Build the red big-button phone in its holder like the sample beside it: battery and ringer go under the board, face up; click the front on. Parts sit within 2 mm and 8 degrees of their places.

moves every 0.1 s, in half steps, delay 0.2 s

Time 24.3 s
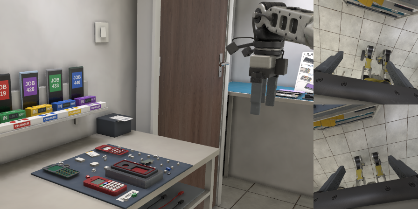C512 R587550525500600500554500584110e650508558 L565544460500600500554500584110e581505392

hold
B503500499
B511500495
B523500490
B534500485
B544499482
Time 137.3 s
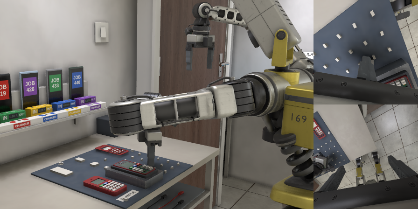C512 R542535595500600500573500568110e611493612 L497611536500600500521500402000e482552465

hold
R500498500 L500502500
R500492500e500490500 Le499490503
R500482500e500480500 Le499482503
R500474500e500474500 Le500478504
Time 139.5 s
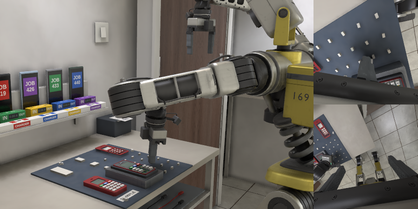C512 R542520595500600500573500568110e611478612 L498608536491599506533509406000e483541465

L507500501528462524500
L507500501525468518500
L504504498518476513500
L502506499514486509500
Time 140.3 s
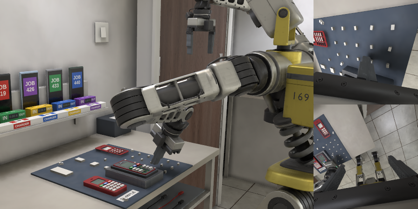C512 R542520595500600500573500569110e611478612 L500609536463590524559542431000e485545461

L500500500502498499500
L498500501505486497500
L496502500511474494500
L496504500513468491500
L496508500511470492500
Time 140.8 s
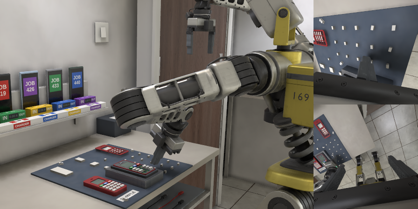C512 R542520595500600500573500569110e611478612 L500609536463590524562543434000e485546461

L495510503507482496500
L495512503504494498500
L496510502
L496508502
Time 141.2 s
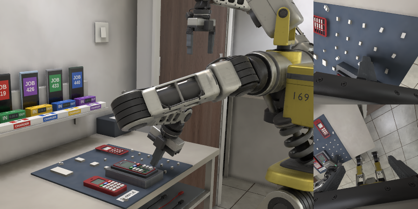C512 R542520595500600500573500569110e611478612 L499610536463590524576544451000e486547461

L498506501
hold
L498500496
L496500493
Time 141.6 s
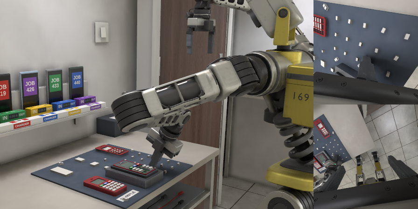C512 R542520595500600500573500568110e611478612 L498612536463590524576544452000e486547460

L496500493
L496500493
L494500492
L494500492
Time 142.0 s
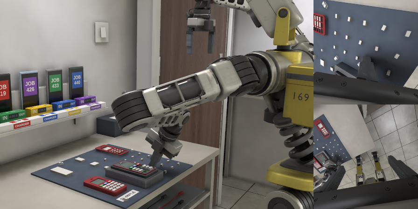C512 R542520595500600500573500569110e611478612 L498612535463590524576544452000e486547459

hold
L500498500
L500494500
L501490502
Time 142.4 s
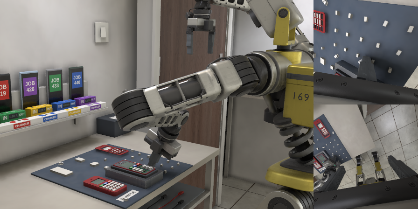C512 R542520595500600500573500568110e611478612 L497612534463590524576544452000e487546457

L501486502
L500486500
L499490498
hold
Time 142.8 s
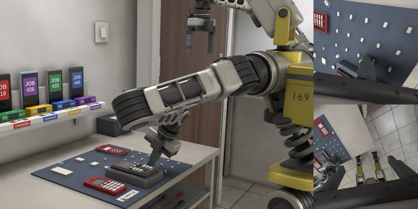C512 R542520595500600500573500568110e611478612 L497610534463590524576544452000e487545457

hold
hold
L504504500
L508506498
L506510499
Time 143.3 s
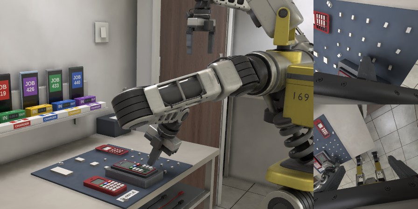C512 R542520595500600500573500569110e611478612 L497609534463590524576544452000e486544457

L499512503
L496512502
L496510502
hold
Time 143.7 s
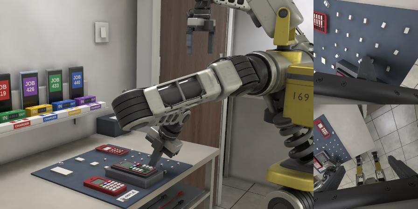C512 R542520595500600500573500569110e611478612 L498611534463590524576544452000e487546458

hold
L498500496
L496500493
L495500491
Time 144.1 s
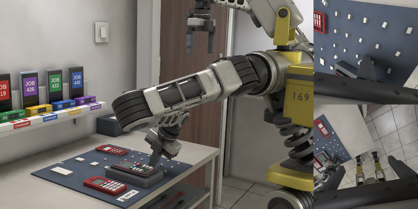C512 R542520595500600500573500568110e611478612 L497612534463590524576544452000e487546458

L494500492
L494500494
L494500494
L497500495
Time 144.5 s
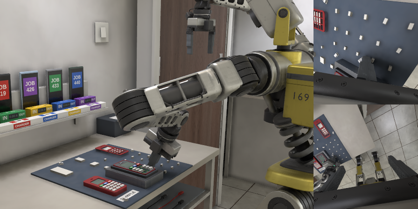C512 R542520595500600500573500569110e611478612 L496612533463590524576544452000e487545456

L499498498
L500494500
L501490502
L501486502
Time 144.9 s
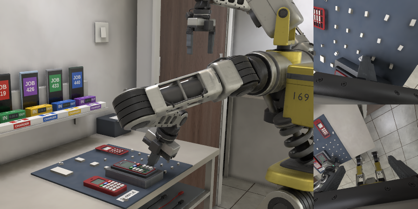C512 R542520595500600500573500568110e611478612 L495612532463590524576544452000e487544455

L500486500
L500490500
hold
hold
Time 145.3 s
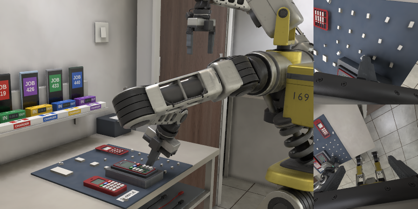C512 R542520595500600500573500568110e611478612 L496610532463590524576544452000e487543454

hold
L501496497497498495500
L503492494496494488500
L505490493492488481500
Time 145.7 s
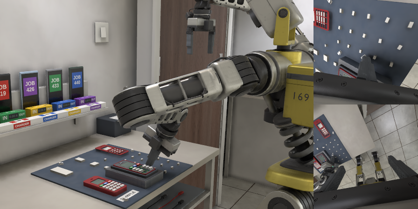C512 R542520595500600500573500568110e611478612 L496609532463590524576544452000e487543454

L508494489489484474500
L510498488486482469500e494488506
L510500485484480465500e493486508
L511502487484480470500
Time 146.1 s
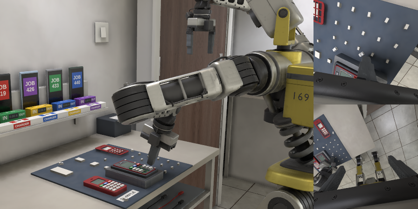C512 R542520595500600500573500568110e611478612 L497607530476596515586528457000e487541455

L510506488487484475500
L507510492490488481500
L503512494492492489500
L501508497495496496500
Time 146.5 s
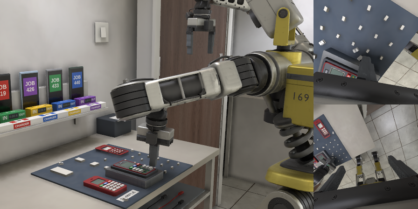C512 R542520595500600500573500568110e611478612 L499608527496600503594505467000e486540456

L500504500499498498500
hold
L500500500
L500496500
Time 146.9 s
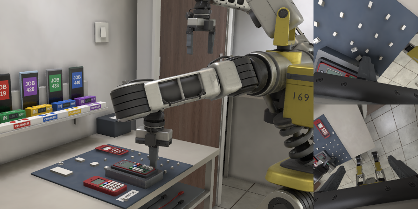C512 R542520595500600500573500569110e611478611 L499610527500600500595500470000e485541457

L500480500
L500460500500500500540
L500436500500500500540
L500416500500500500540
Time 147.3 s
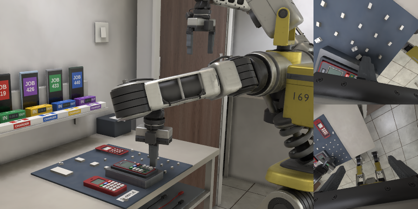C512 R542520595500600500573500569110e611478611 L499608527500600500595500470000e485540457

L500398500500500500540
L500398500500500500540
L502448499500500500524
L500506500
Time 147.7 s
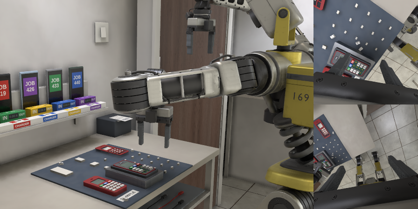C512 R542520595500600500573500568110e611478611 L499588527500600501595501470087e485535456

L499544498
L500552500
L500536500
hold
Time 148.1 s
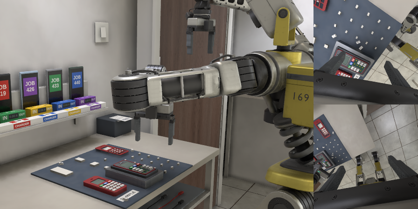C512 R542520595500600500573500569110e611478611 L499589527500600500595500470100e485535456

hold
hold
L500498500500490500460
L500498500500476500460
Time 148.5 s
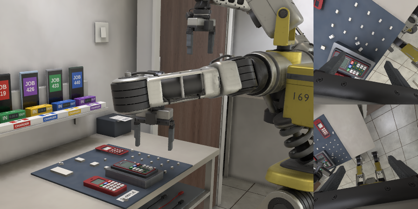C512 R542520595500600500573500568110e611478611 L499592527500600501595500470100e485536456

L499498498500462500460
L499498498499450498460
L499498498499436498460
L499500498500428500480e500492500
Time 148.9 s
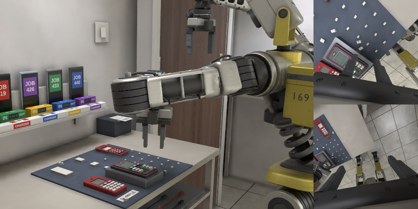C512 R542520595500600500573500568110e611478611 L499592527500600500600500491027e485536456

L499500498500424500500
L499502498500422500500
L501504497500420500500
L499504498500422500500
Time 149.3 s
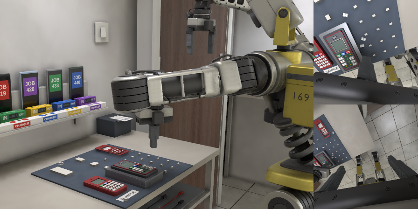C512 R542520595500600500573500569110e611478612 L499592526500600500593500536000e485535455

L499504498500422500500
L498506496500422500500
L498506496500422500500
L499506498500422500500
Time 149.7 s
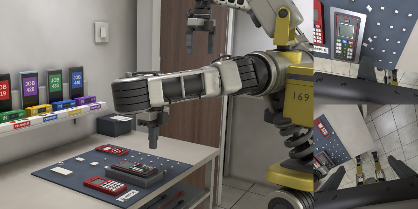C512 R542520595500600500573500568110e611478612 L499593526500600500552500586000e486536455

L499508498500422500500
L499512498500422500500
L499512498500422500500
L501514497500422500500
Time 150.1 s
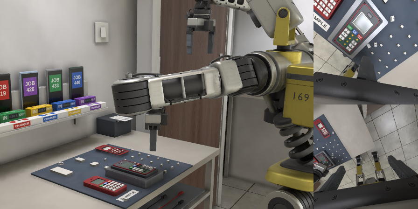C512 R542520595500600500573500568110e611478612 L499594525500600500497500600000e486536454

L499518498500422500500
L499524498500424500500e500500500
L499526498500432500500
L499528498500444500500
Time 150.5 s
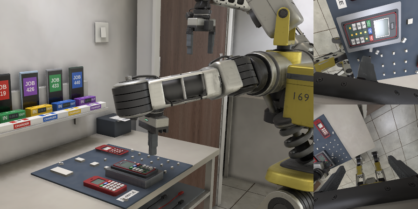C512 R542520595500600500573500568110e611478612 L498598525500600500442500582000e487538454

L499532498500462500500
L500530500500478500500
L502520499
L500506500
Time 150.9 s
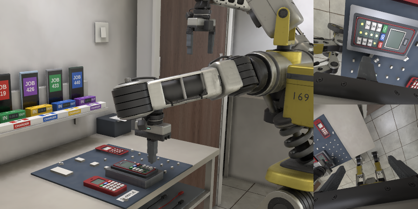C512 R542520595500600500573500569110e611478612 L498604524500600500417500556000e487539454

hold
hold
L500474500
L500446500
L500420500
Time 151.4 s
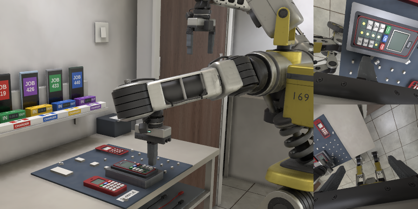C512 R542520595500600500573500568110e611478612 L498606524500600500416500554000e487540454

L500416500
L500460500
L500518500500498500500
L500568500
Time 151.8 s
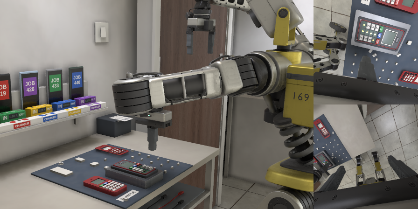C512 R542520595500600500573500568110e611478612 L498591524500600500416500554000e486536453

L501590502
L501584502
L500566500
L499542498
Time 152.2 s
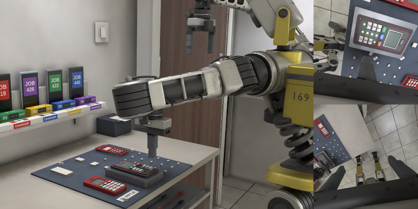C512 R542520595500600500573500569110e611478612 L498602525500600500416500554000e487539454

L500524500
L500512500
L500508500
hold
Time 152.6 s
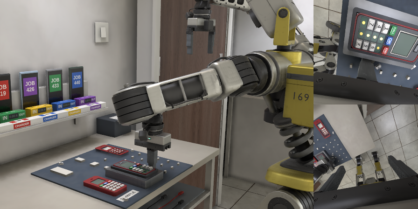C512 R542520595500600500573500569110e611478612 L498612524500600500416500554000e487542455

L498502501
L497500504
L494500506
L491500505
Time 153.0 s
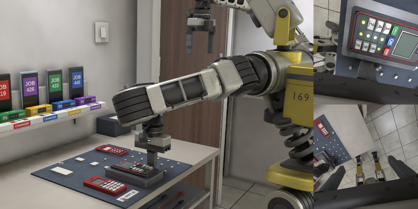C512 R542520595500600500573500568110e611478612 L498613525500600500416500554000e487543455

L491500505
L492498506
L494498506
L496500502
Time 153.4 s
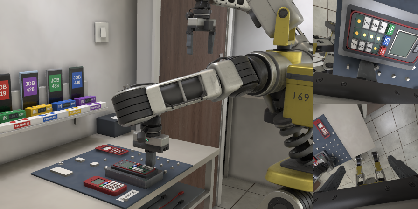C512 R542520595500600500573500568110e611478612 L497613526500600500416500554000e487543456

hold
L500496500
L502490499
L502486499
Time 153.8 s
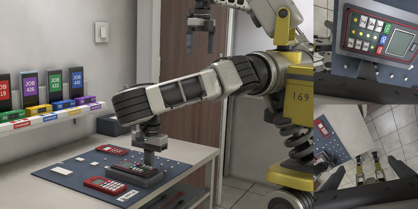C512 R542520595500600500573500568110e611478612 L496613526500600500416500554000e486543456

L500486500
L500490500
hold
hold
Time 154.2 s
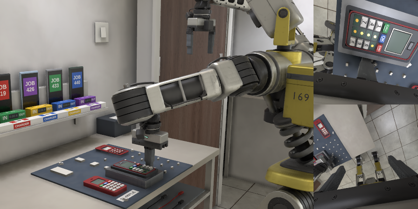C512 R542520595500600500573500568110e611478612 L496611526500600500416500554000e486542456

hold
L500484500500502500521e497486499
L500464500500506500500
L498442501500520500500
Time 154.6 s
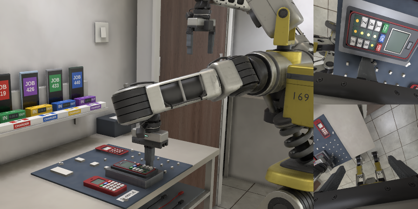C512 R542520595500600500573500568110e611478612 L496610526500600500416500554000e486542456

L497430504500536500500
L495432507500552500500
L496442509500566500500
L496456509500572500500
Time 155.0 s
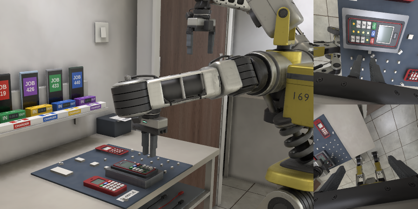C512 R542520595500600500573500569110e611478612 L496597527500600500428499569021e486538455

L496468509500574500500
L494478510500574500500
L496486509498574501500
L496494509498574501500
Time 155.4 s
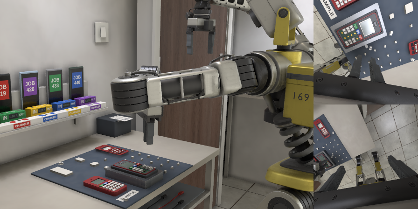C512 R542520595500600500573500568110e611478612 L495588529500600501473499596021e485536456

L494498510500574500500
L494504510500572500500
L496510509500572500500e497498511
L496520509500574500500
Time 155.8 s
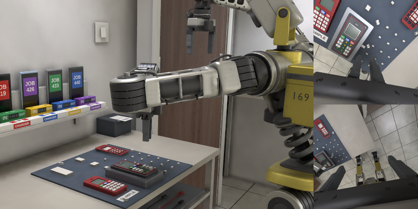C512 R542520595500600500573500568110e611478612 L493587531500600500527500596021e484536459

L496526509500574500500
L496540509500574500500
L496554509500572500500
L497564506500558500500
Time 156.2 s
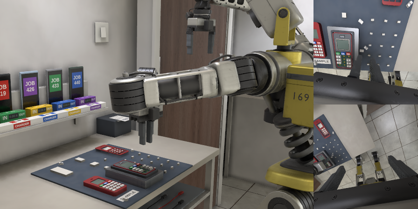C512 R542520595500600500573500568110e611478612 L493591533500600500573500569021e484537461

L497568504500542500500
L499558503500524500500
L501540502
L500520500
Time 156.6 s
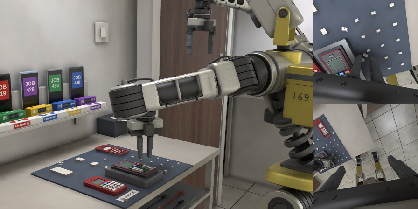C512 R542520595500600500573500569110e611478612 L492603534500600500593500538021e484541463

hold
hold
hold
L499506498500500500497
L500512496500498500500
